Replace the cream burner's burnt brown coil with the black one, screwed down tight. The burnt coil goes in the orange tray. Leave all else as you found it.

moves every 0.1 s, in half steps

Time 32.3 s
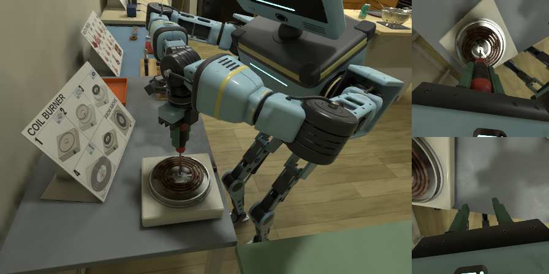C539 R485634436500600500443500582050e459572508 L490615380501600500550500586029e555567340

L500504500499378501500e504484501
L500504500499378501500
L497504497500378500500e506480503
L497504497500380500500
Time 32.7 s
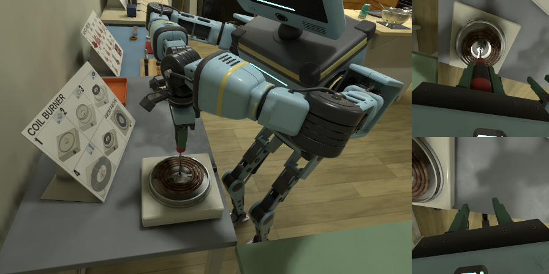C539 R485634436500600500443500582050e459572508 L490615380501600501464500593029e556563340

L497504500497380500500
L499504499497380500500e502480507
L500504497499378501500
L501504496499378501500
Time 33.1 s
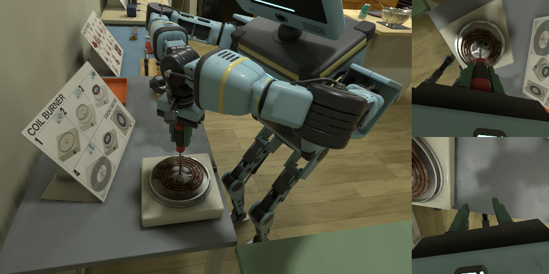C539 R485634436500600500443500582050e459573508 L490615381500600501405500530029e556559341

L500504497497386500500e503476508
L499496499497432500500
L499488499497488500500
L500486500497546500500
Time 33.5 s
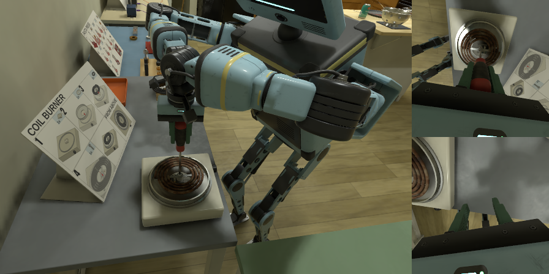C539 R485634436500600500443500582050e459572508 L490613380500600500400500496029e557556342

L503492500499586501500
L501498501500608500500e498518493
L499500499501618499500
L500500500500620500500e494516497
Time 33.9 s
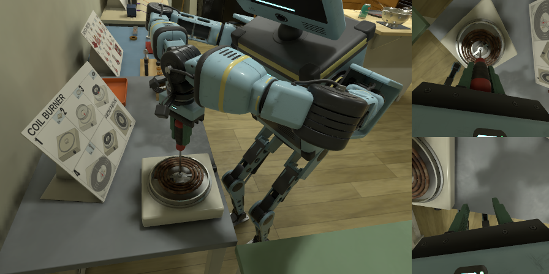C539 R485634436500600500443500582050e459572508 L490613380500600500428500570029e556560341

L500500500500620500500
L500498500500620500500
L500500500500620500500e496520496
L500500500500620500500
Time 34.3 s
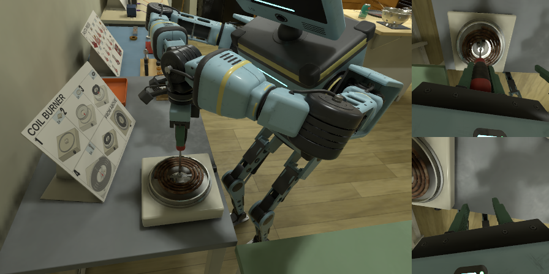C539 R485634436500600500443500582050e459573508 L490613380500600500509500600029e556564340

L500500500500622500500e494512500
L500500500500622500500
L499500501500620500500e499510499
L500500500500620500500
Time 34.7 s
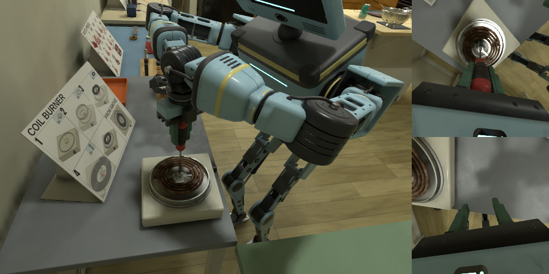C539 R485634436500600500443500582050e459573508 L490613380500600500583500555029e555567340

L500500500500620500500
L500500500500622500500e496510499
L500500500500622500500
L499498501500620500500
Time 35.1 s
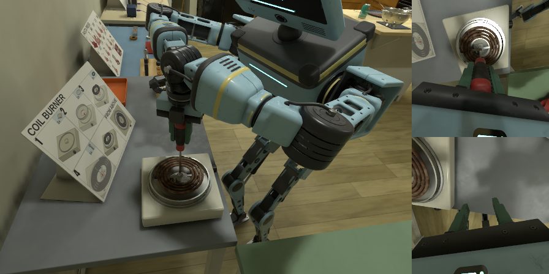C539 R485634436500600500443500582050e459573508 L490613380500600500595500469029e554570339

L499500501500620500500e497512500
L500500500500622500500
L500500500500622500500e497508500
L501502501500618500500
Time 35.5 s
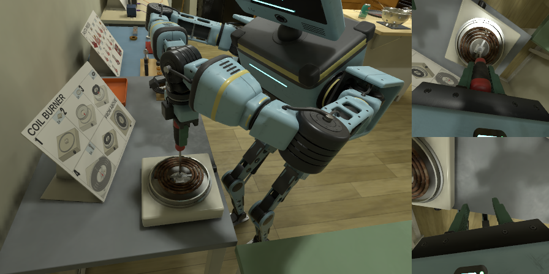C539 R485635436500600500443500582050e459573508 L490613380500600499535499406029e553572339

L500498503500610500500e501506499
L501496499501572501500
L500500500500528500500
hold
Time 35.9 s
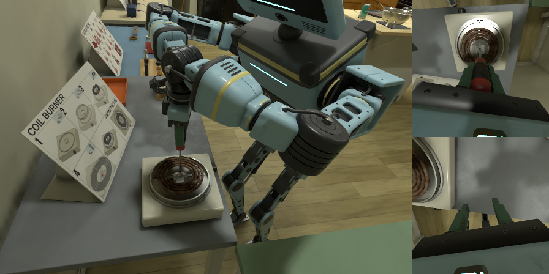C539 R485634435500600500443500582050e459572508 L490613380500600499493499400029e553573339

hold
L500508500
L501518501500492500500
L499514499501450499500
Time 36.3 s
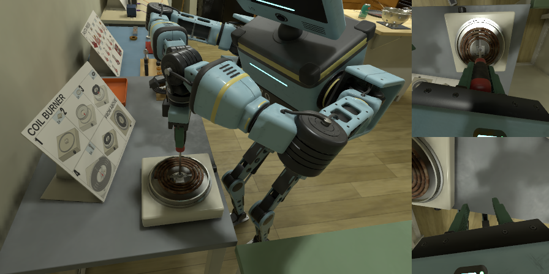C539 R485634436500600500443500582050e459572508 L490615381500600499500499400029e553574339

L497504497501406499500e504494498
L500504500500384500500
L503504500499380501500
L501504499500380500500e506488497
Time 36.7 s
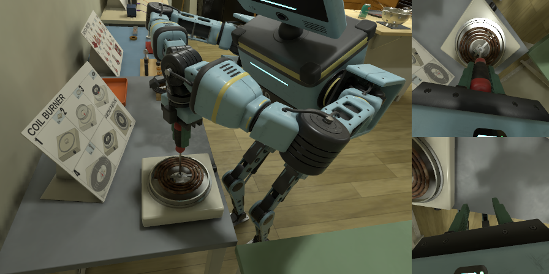C539 R485634436500600500443500582050e459572508 L491615380500600500575500433029e554573339

L500504500500380500500
L500504500500378500500
L500504500500378500500e503488500
L500504500500378500500
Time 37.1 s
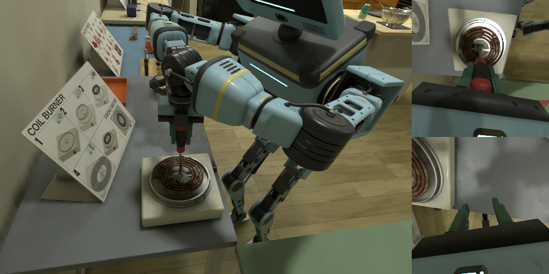C539 R485634436500600500443500582050e459573508 L491615380500600500599500517029e554570339

L500504500500380500500
L500504500500380500500e500490500
L500504500500380500500
L500504500500378500500e504486501
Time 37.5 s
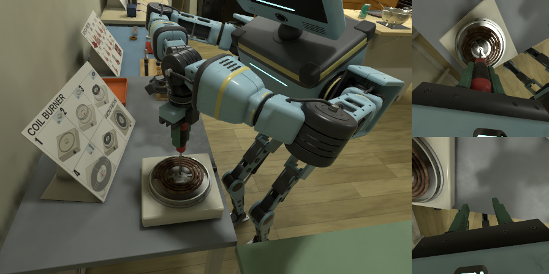C539 R485634436500600500443500582050e459572508 L491615381500600500549500587029e555568339

L499504499500378500500
L499504499500380500500e503484503
L499504499500380500500
L500504497500378500500
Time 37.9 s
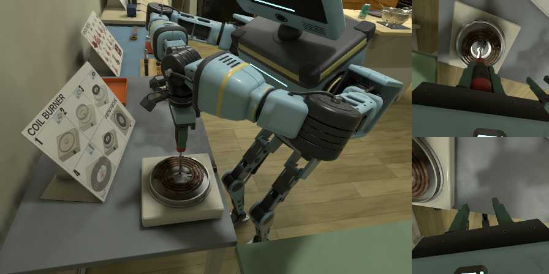C539 R485634436500600500443500582050e459573508 L491615381500600500462500592029e555564340

L497504500499378499500e503480506
L499504501497380500500
L500504500497380500500
L501504499499378501500e503480506
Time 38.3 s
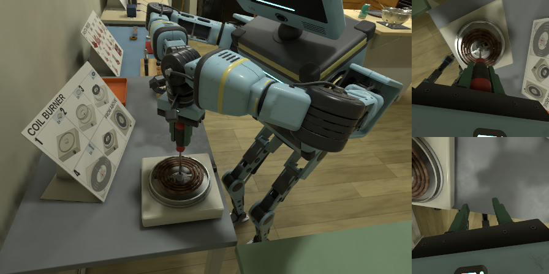C539 R485634436500600500443500582050e459572508 L490615381500600500404500528029e556561341

L500502497500388500500
L500494497500438500500
L499486499499494499500
L501486501497550500500
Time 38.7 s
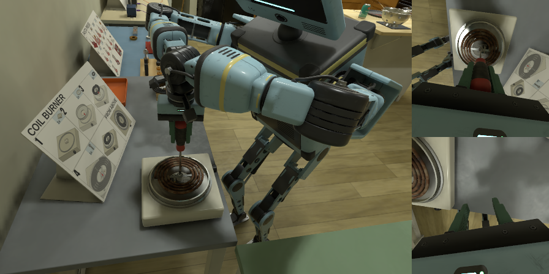C539 R485634435500600500443500582050e459573508 L490613380500600500400500497029e557558342

L499494501500590500500e500508497
L500500500500610500500
L500500500500618500500
L503500500500620500500e497518494
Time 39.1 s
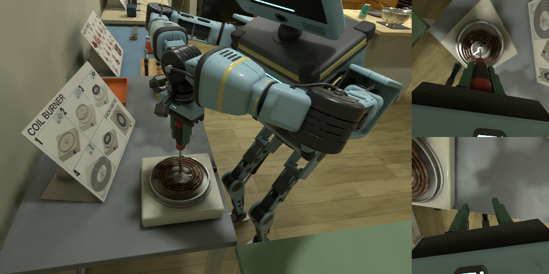C539 R485634436500600500443500582050e459573508 L490613381500600500430500571029e556561341

L499498499501620499500
L500498500500620500500e497514497
L500502500500620500500
L500500500500622500500e497516497
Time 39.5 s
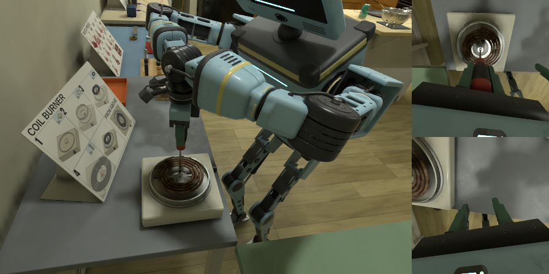C539 R485634436500600500443500582050e459573508 L491613380500600500511500599029e555565340

L501500499500622500500
L500500500500620500500e496514499
L500500500500620500500
L499498501500620500500e497508500
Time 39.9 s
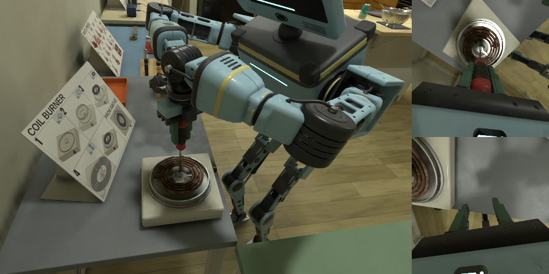C539 R485634436500600500443500582050e459572508 L491613380500600500585500553029e555568339

L499500499500620500500
L499498499500622500500
L500500500500622500500e499512499
L499500501500620500500
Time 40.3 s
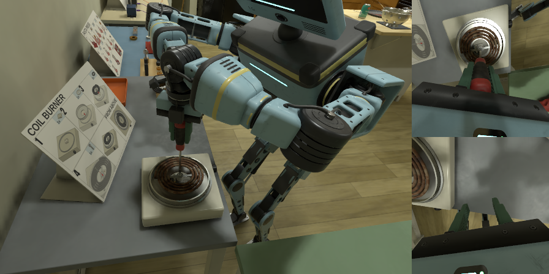C539 R485634435500600500443500582050e459572508 L490613380500600500594500467029e554571339

L499500501500620500500e496508502
L500502503500622500500
L501498501500622500500e503506497
L500498500500618500500
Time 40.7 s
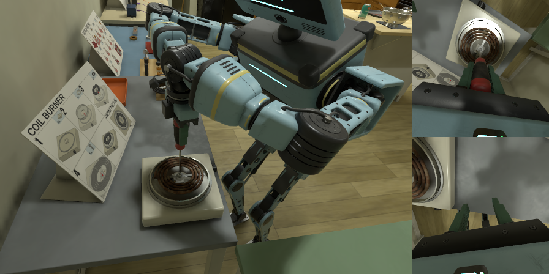C539 R485634436500600500443500582050e459573508 L490612381500600499533499406029e553573339

L500500500500606500500
L499502501500566500500
L501498499501526501500
hold
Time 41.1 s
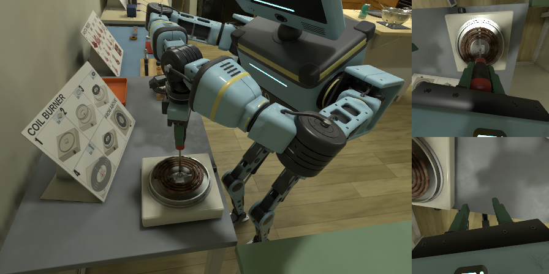C539 R485634436500600500443500582050e459573508 L490613380500600500493500400029e553575339

L501500499
hold
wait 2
L499500501
hold
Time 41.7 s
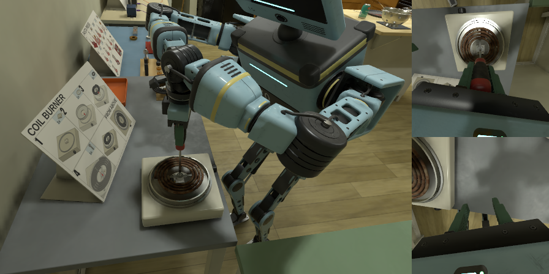C539 R485634436500600500443500582050e459573508 L490613380500600500493500400029e553575339

hold
hold
L503510500
L503518500500492500500e503500497
L501514499500450500500e507474498
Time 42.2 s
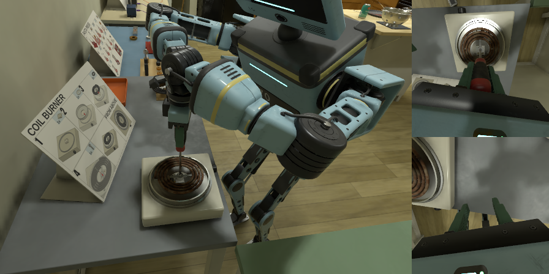C539 R485634436500600500443500582050e459573508 L491615380500600500495500400029e553575339

L500504500500406500500e507464501
L499504501499384499500
L499504501499380499500
L500504500500380500500e503488500
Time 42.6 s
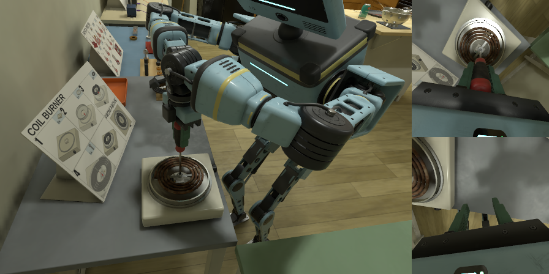C539 R485634436500600500443500582050e459572508 L490615381500600499567499426029e554570339

L500504500500380500500
L500504500500378500500
L500504500500378500500e504488501
L500504500500380500500
